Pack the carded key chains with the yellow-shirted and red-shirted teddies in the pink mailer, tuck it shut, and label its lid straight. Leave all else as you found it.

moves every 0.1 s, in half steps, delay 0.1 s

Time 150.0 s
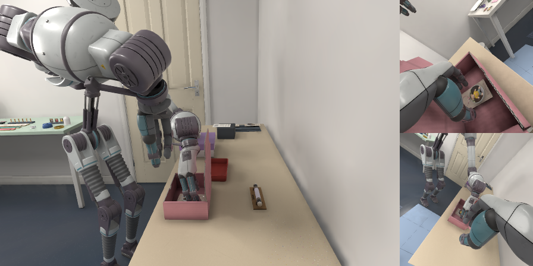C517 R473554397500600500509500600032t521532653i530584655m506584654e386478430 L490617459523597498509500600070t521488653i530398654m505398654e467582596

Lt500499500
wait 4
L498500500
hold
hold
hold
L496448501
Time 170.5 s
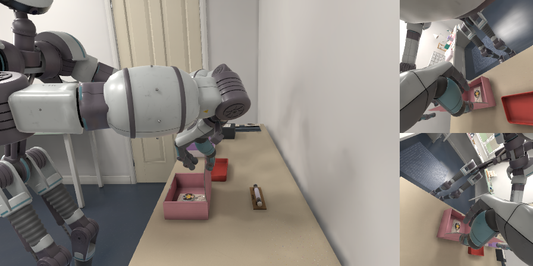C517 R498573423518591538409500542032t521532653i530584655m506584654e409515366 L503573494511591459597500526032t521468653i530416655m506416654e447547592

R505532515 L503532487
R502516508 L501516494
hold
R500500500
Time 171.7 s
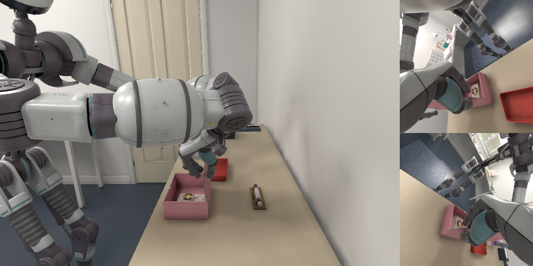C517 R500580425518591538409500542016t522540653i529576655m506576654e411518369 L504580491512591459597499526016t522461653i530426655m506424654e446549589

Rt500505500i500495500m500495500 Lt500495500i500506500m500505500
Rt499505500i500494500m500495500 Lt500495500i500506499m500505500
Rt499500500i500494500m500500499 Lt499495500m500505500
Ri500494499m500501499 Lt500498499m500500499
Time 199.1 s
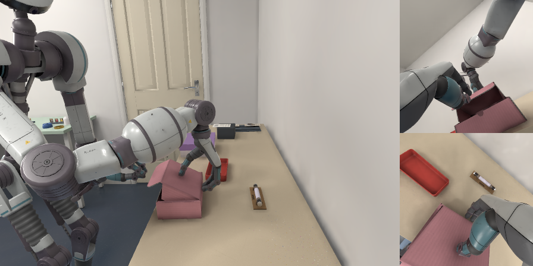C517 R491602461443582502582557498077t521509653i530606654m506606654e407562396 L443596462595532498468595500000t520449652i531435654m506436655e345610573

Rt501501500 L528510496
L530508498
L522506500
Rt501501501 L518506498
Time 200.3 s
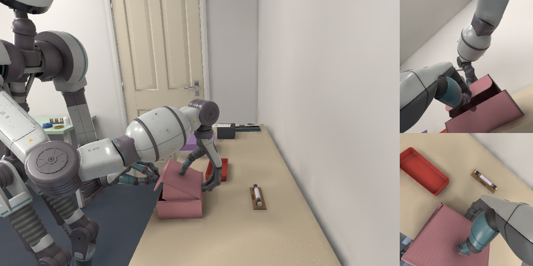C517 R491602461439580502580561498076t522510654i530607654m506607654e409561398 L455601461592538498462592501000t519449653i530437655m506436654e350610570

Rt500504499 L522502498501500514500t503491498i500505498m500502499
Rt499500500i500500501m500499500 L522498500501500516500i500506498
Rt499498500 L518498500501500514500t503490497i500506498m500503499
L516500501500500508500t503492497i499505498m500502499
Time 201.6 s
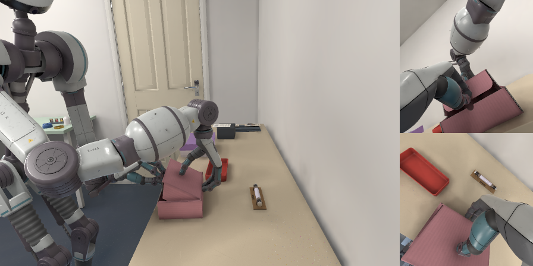C517 R491602461441581501581559498077t521509653i530606654m505607654e408561398 L461602461587550498450587501000t519450652i530438654m506436654e350611567

R492506500499500486500 L502502500
R490508500499500486500i500499501 L500504500
R490510500499500486500i500500501m500500501 L498502500m500499501
R490510500499498484500 L498502500
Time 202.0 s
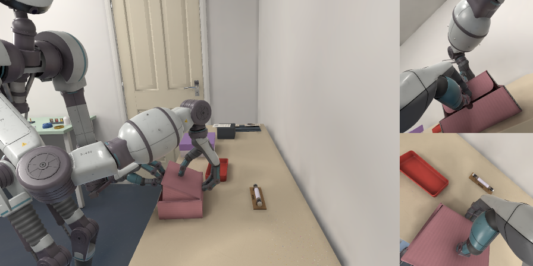C517 R490602461448585501585552498076t521510653i530606655m506606654e405563395 L461603461587550498450587501000t519450652i530437654m506438653e350611567

R490512500499498484500t500499501 L496502501
R492512500500500488500
R494510499m500500499
Li501498501
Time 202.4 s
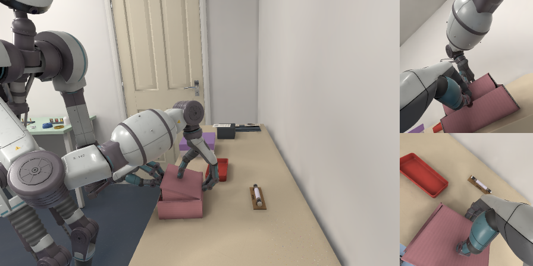C517 R490603461455589501589545498076t522510654i530606655m506606655e402565392 L459604461587550498450587501000t519451652i530438653m506438653e349611567

Ri500500499
Lt501498499i501497501
R494510501500500492500 L502498500
R492510500500500488500t499499499 L496498501e505500503
R490512500499498484500e475510477 L492496500
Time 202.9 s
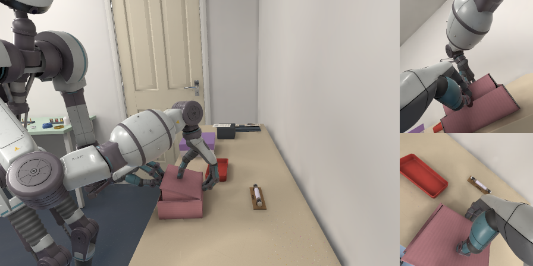C517 R490603461457590501590543498076t521510654i530606654m506607654e401565392 L459604461587550498450587501000t519451652i531438653m506438653e349611567

R490510500498500482500 L488496500
R492510500500500482500i500500501 L480494500
R492510500501500484500t500499500 L470494502
R494508499498500482500 L460488502501500504500t501498500
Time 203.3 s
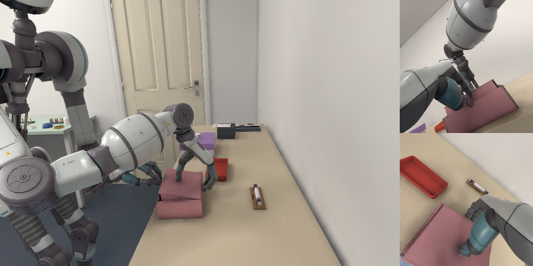C517 R489605461467594501594533498078t521509653i530607655m506607654e396567388 L456603461587550498450587501000t520450652i531435654m506437654e347611568

R492508500498500482500 L451482502502500508500t501494498i499503499m500501499
R492510500498498482500 L447468501501500514500t502490497i499506498m500503499
R494508499501500484500t500501500 L449454500499498516500t501497500i499502500m500501500e454498487
R494508499501500484500 L457440501500498518500t501499500i500500501m500500501e460500475
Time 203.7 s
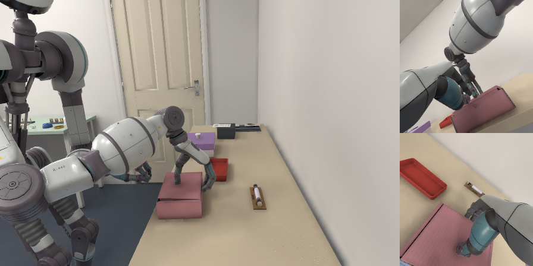C517 R488606461478598500597522498078t521509653i530607655m506607654e391569385 L446598461583556498444583501000t520448651i531436654m506437654e340610568

R496508501501500485500 L467438501502500518500
R496508501500500488500 L482460502500500512500i500501500
R498506498500500490500 Li500501499m500500499
Rt500501501 L500500500500500502500
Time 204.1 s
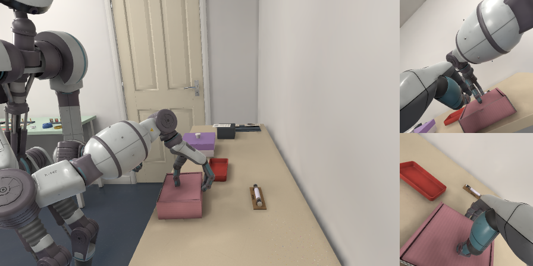C517 R487607461486599501599514497077t521509653i530607655m506607654e387571383 L439588461577564498436577501000t520449652i531435655m506436655e333610563

R500508500499500496500 L502500500
R500508500 Lt501498500
hold
Rt501501500
hold
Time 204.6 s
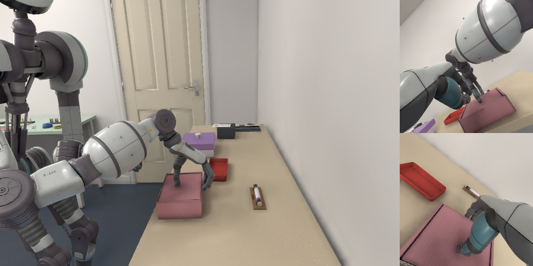C517 R487607462487599501599513498077t521509653i530607655m506607654e386571382 L439588461576565498435576501000t520449652i531435655m506436654e333610562

hold
L502498500i499502500
hold
Li499502499
Rt502501500
hold
Lt501500500i500498500
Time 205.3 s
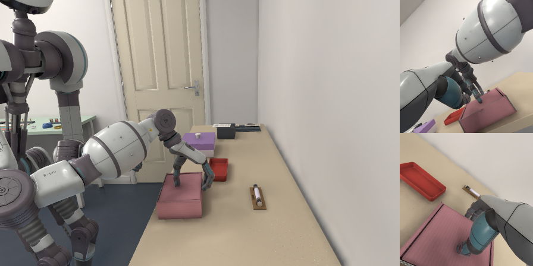C517 R487607461487599501599513498077t521509653i530607655m506607654e386571382 L439588461576565498435576501000t520449652i530435655m506436654e333610562

Lt501512503i501484504m500491503
Lt499531505i502462505m500475505
Lt501548503i503449501m502451504
Rt502502500 Lt501551497i502459497m503444498
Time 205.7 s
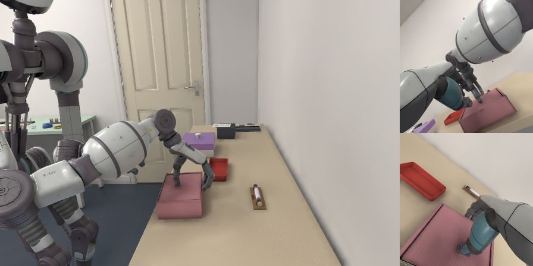C517 R487607461487599500599513498077t521509653i530607655m506607654e386571382 L439588461576565498435576501018t520460655i531418659m506427657e333610562

Lt501538495i501476496
Li501485496m502480496
Lt500509498m501493498
hold
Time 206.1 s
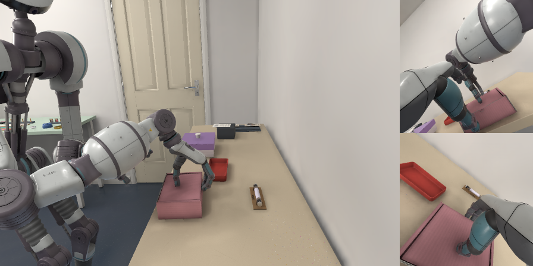C517 R487607461487599500599513498077t521509653i530607655m506607654e386571382 L439588461576565498435576501119t521512652i534373655m509371655e333610562

R500504500 L505500503t501493501i500501500m500500499e511500506
R500484498499498496500 L533486530t500488502i500506501m500505500e563500538
R501460494501496496500t501503500m500499500 L568470566501502504500t500486501i500509500m500508500e588498564
R500446471503482493500t499505500i500497499m500495500 L588464592501504506500t500489501i500510500m500510500e581490577
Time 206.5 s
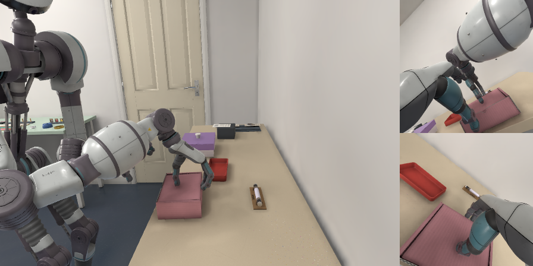C517 R487605461488599500599512499076t523511653i530607655m506607654e386571382 L443586465576564498436577501113t521507653i534375655m509373654e337611565

R496452450504464491500t499508500i500493499m500492500 L582472600501504506500i500510500m500511500e558482582
R491460428506452489500t499510500i500491500m500489500 L574478603501502506500i500510500m500511500e549476592
R492466422510446488500t500511500i500490500m500489500 L571484606501502506500t500500498i500511500m500511500e545468599
R494472422510446490500t500510500i500489500m500489500 L569488610501502506500t500496499i500511500m500511500e542460608
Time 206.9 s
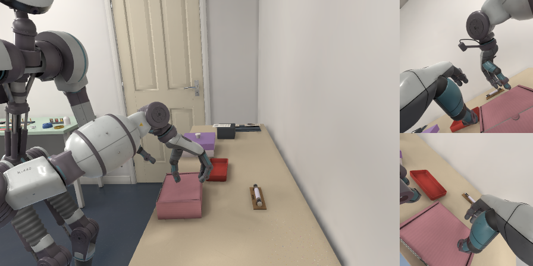C517 R486595451495600501597505525058t522519653i530599654m506597654e381564370 L460581486573568496432573504090t521498654i534389655m509386654e352607583

R494472422510448490500t500509500i500489500m500489500 L570490612501502504500t500492500i500511500m500511500e541452612
R495468424508448488500t500508500i500489500m500489500 L566492615501502504500t500490500i500511500m500511500e533442614
R494470422508446488500t500509500i500489500m500489500 L560492616501502506500t500489500i500511500m500511500e526432617
R494468422510446488500t500509500i500489500m500490500 L551492620501502506500t500490500i500511500m500512500e515420622
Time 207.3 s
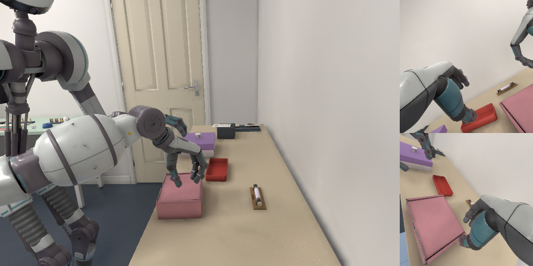C517 R486589436502600505581495559034t522530653i530585655m506583654e371555356 L474579509570571495429571506068t521489654i534402655m509400654e360597606

R496470419510448490500t499510500i500495500m500495500 L544496624501502506500t500490500i500505500m500512500e502410622
R494472422510448490500t499503500i500495500m500496500 L536500625501502504500t500490500i500505500m500505500e490400620
R497470425508448490500t500503500i500497500 L530500629501502504500t500490500i500504500m500504500e483388616
R498480451507464493500 L526500629501502506500t500500499i500502500m500501500e475382607
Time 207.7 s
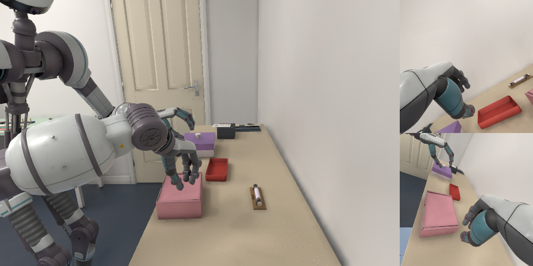C517 R485583420507599513553485583017t521539653i530577655m506576655e366548349 L482578534568573493427568507046t521477654i534411655m509411654e361579631

R500492480t501507498i500496499m500497499 L526500629501502506500t500497499i500504499m500505499e470380594
Rt500502500i500499500m499500500 L526500627501500506500t500499500i500501500m500501500e467384580
Rm500501500 L524500630501500506500t500496500e462394565
L524500628503502505500t500496500e457406552
